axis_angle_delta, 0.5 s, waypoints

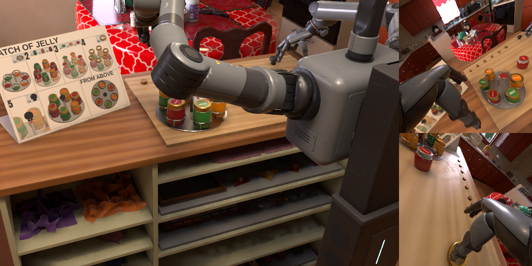R 682 -352 88, 1 -1 -100, 65 76 -1, 94, tips 17 -8 123, 29 102 125, 6 102 125, -13 40 66. L 500 339 318, -3 -18 -98, -98 18 0, 93, tips 17 9 123, 28 -98 126, 6 -103 124, -13 -40 66. Base. Camera -694 875 870, 73 -42 -54, -48 -88 4

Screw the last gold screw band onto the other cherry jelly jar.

right position: 0.4 -5.7 -3.2; rotation: -0.07 -0.03 1.00 4.6; gripper: 9.4; thumb: 0.0 0.0 0.1; index: 0.0 0.0 0.0; middle: 0.0 0.1 0.0; ring: 0.0 0.0 -0.1
left position: 0.0 0.0 0.0; gripper: 9.3; thumb: 0.0 0.0 0.0; index: 0.0 -0.3 -0.1; ring: 0.0 0.0 -0.1
base: 0.0 0.0 0.0
